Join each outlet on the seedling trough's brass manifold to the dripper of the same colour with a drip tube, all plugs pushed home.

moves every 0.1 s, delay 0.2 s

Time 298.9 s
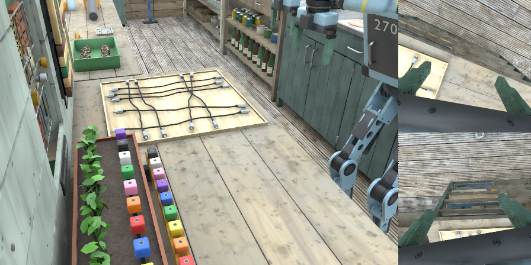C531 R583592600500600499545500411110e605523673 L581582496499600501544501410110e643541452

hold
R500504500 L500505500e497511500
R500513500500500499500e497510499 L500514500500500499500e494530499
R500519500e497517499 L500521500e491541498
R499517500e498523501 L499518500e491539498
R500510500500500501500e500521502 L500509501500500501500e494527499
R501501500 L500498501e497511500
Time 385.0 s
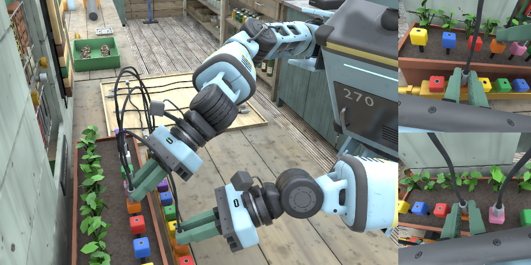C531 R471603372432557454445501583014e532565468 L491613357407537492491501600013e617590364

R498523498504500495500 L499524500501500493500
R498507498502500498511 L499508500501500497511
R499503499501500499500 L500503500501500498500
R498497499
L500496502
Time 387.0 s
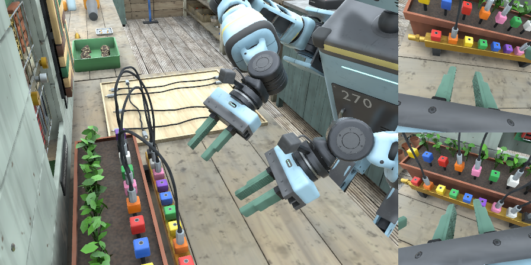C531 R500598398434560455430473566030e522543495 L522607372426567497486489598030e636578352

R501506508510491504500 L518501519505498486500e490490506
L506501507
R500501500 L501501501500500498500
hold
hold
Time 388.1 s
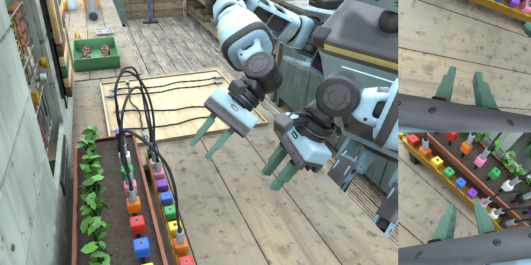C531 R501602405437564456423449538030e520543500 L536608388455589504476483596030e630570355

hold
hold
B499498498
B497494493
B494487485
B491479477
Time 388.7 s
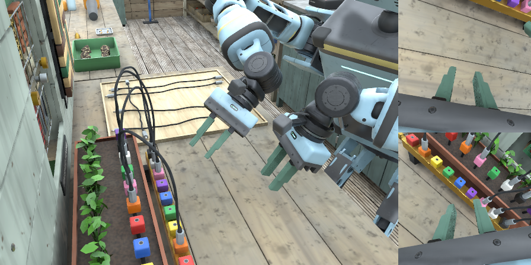C531 R501602406436564457423449538030e520543501 L535608388455589504476483596030e630570355

L499499503500500500500 B489473470
B487470467
B486469465
B487470467
B489473471
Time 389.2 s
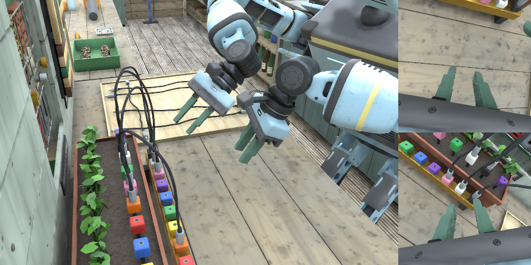C531 R489602435432564463427449546030e518543524 L522608414455589509486483598030e615570369

B491479477
L500501498 B494487484
B498494492
B500496495
B500491491
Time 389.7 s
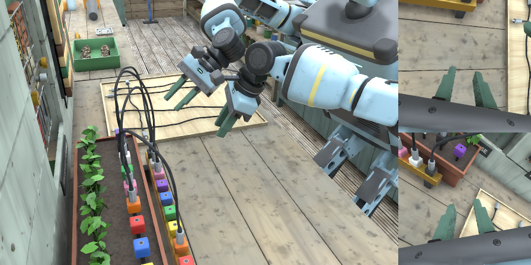C531 R482602462429564469432450553030e519543551 L513608438456589513495483598030e599570387

B499483482
B497476474
B497471469
B497468467
B497468467
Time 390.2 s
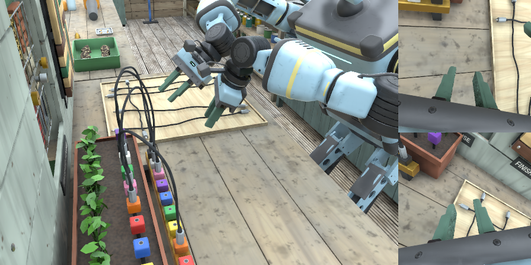C531 R475602483427564475436449557030e519543569 L503608456457589516502483599030e586571400

B497470468
B497474472
B498479477
B499486485
B500494493
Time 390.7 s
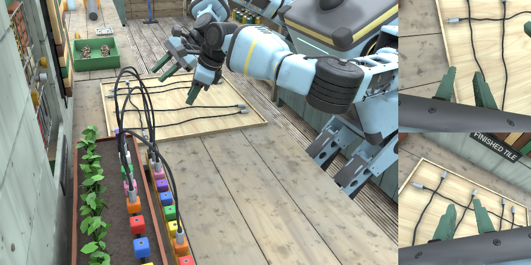C531 R467602514425564482442450564030e519543593 L493608485459589520512483598030e570570418

hold
hold
hold
hold
hold
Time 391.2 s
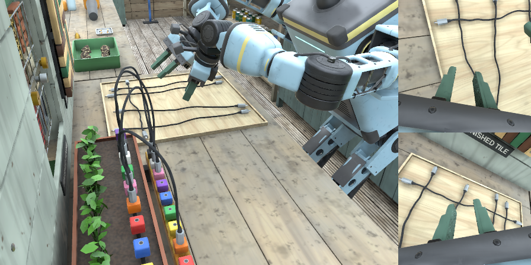C531 R466602518425564484443449565030e520543599 L491608489460589521514483598030e566570423

hold
hold
R496502500507494500500e496509502 L506501505500499497500
R491504499514488500500e495511501 L512502510499499493500
R486506500522481500500e498504496 L518504516499498489500
R483506499527475501500e501497491 L523504519499497487500
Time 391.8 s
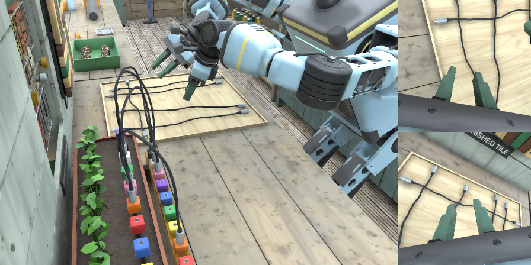C531 R465603519426565484440445557030e519545600 L493608491462590521513483598030e565570424

R481507498529472501500 L526504521498497486500
R481507498530471500500 L526504522498497485500
R481508499530470500500 L526505522498497484500
R481508498529469500500 L526505522498497485500
R481507498527468500500 L526504522497497485500
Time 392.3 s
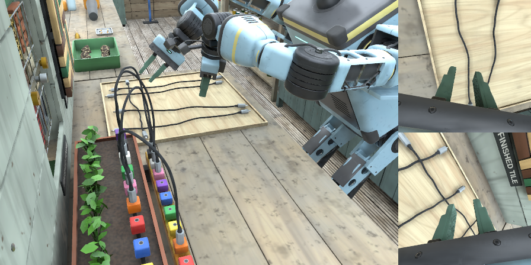C531 R455606518433572486428431491030e519545594 L506611502485597517504483599030e559568433

R482507498527468500500 L526504522497497485500
R482507499526467500500 L526503522497497485500
R482508498526467500500 L526503522497497486500
R481507499525467500500 L526503522497497486500
R482507498523467500500 L525504521497497486500
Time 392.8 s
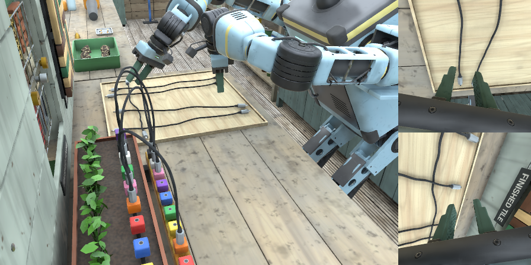C531 R446610517440579486450450429030e517550589 L519613512510599512495488599030e555568442

R483507499522467499500 L524504520497498486500
R483509498521467499500 L524505520497498486500
R486516499517473500500 L520512517497498489500
R490524499512480500500 L514521512498498492500
R495525499507489500500 L507524506499499496500
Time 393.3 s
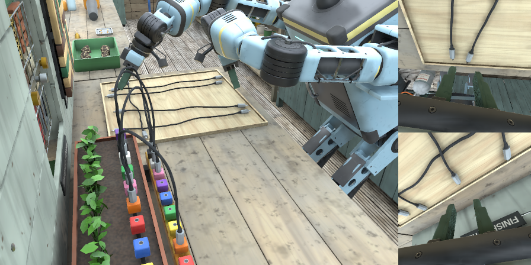C531 R436614516449585487505488401030e515560580 L532615524535593507488497599030e551571453

R498523500 L503522502
R500514500 L501514500500500500500
hold
hold
hold
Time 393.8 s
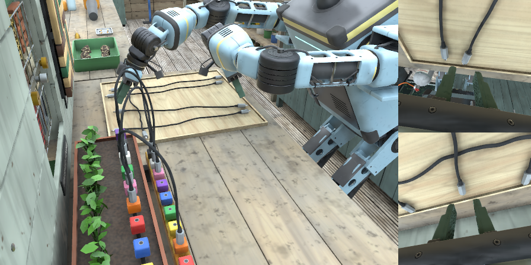C531 R433626516452587488524500403030e515569576 L536625527542591506486500599030e549577456

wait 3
R500500499
hold
hold
L500499500
hold
R500505501500501500500 L500505500500502500500
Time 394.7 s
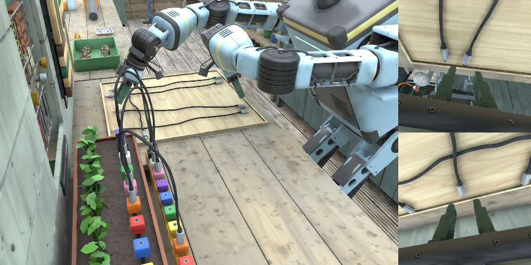C531 R433626516452587488523500403030e515568576 L536625527542591506486500599030e550577456

R501516501500504500500 L501517500500506500500
R501523502500505500500 L501524500500507500500
R500522501500504501500 L501523500500505500500
R500517501 L501517500
R501513500 L500512500500501500500
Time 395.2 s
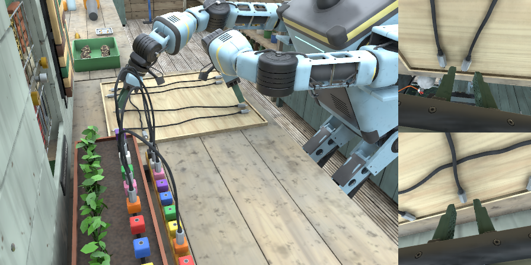C531 R434631516451587490519500402030e515571575 L537631527542591503493500600030e549580457

R500508500 L500508500
hold
hold
R500502500500500499470 L500501500500500500470
hold
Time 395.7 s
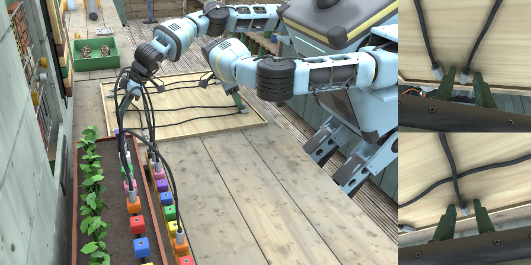C531 R434637516450586491517500402030e515574574 L537637527542591502495500600030e549583458

hold
R499502502
hold
hold
R501493501501500500500 L498492500e500492500
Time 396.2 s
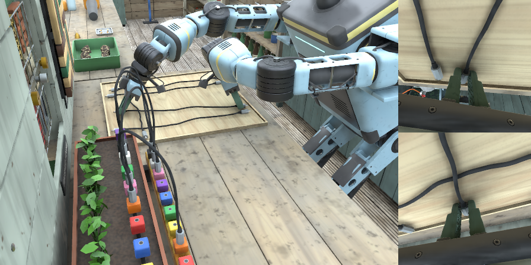C531 R434637516451586491518499402014e515574574 L537637527542591502495500600013e549584458

R504483501500501500500 L495482498
R508470499497505500500e501474508 L491471494500500503500
R512466497494510500500 L487466487500500506500
R515466492489517499500 L482465477500500511500
R516471488483524499500 L478468468500500515500
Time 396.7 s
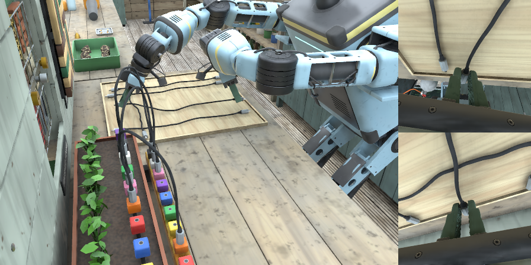C531 R436628516450586491512497401014e515568576 L534628525539592502495500600013e549579457

R517474486479529499500 L476472461500501518500
R518476485477532498500 L475472457500501520500
R519476484476533497500 L475472456500501521500
R519476483476533497500 L475472456500501522500
R519477484475533497500 L475472456499500521500
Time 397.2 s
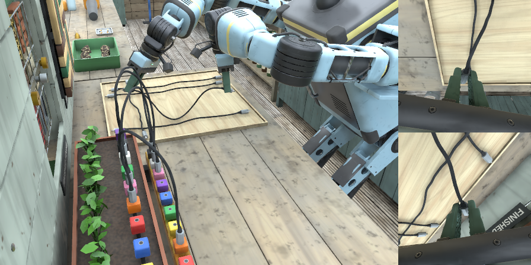C531 R447612508446583486459460418014e517554580 L520610503505600502497498600013e558564437

R519478484475533496500e508481498 L474472457499500521500
R518480485474532496500 L475475458500501521500
R517483485474532496500 L476479459500501521500
R516490486474531495500 L477487461499501521500
R516493486473531495500 L478491463499501522500
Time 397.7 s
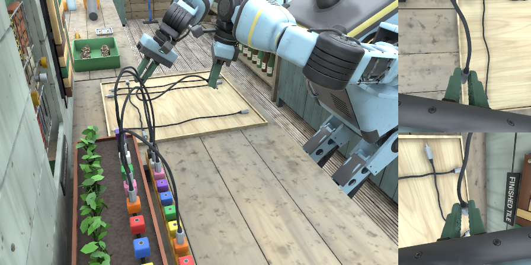C531 R457601500442579481423439482013e521545579 L507596480465594502499497600013e572559419

R515496487473531495500 L479494464500500522500e528509474
R515496487473531494500e506492495 L479494464500500521500
R516497487472530494500 L480494465499501521500
R515496487472530494500 L479494465499501522500
R515497487472529493500 L479494465500500522500
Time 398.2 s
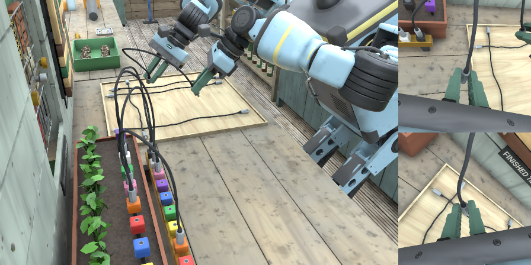C531 R465598493438575476428457554013e524540577 L495591460431572501500499600013e586565406

R515497487472528493500 L481494466500500521500
R512498490477523494500 L486495472499501517500
R509499493484517496500 L490496480499500512500
R504500497491509498500 L494498490500500506500
R501500499 L498500498500500502500
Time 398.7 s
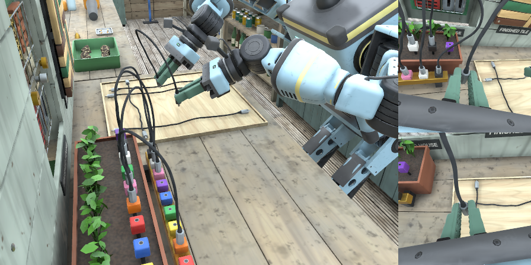C531 R472596487434570473459497591013e525540575 L486588444411545501501500600013e597575399

L500500500
hold
hold
B500503501
B501507503
B502511505
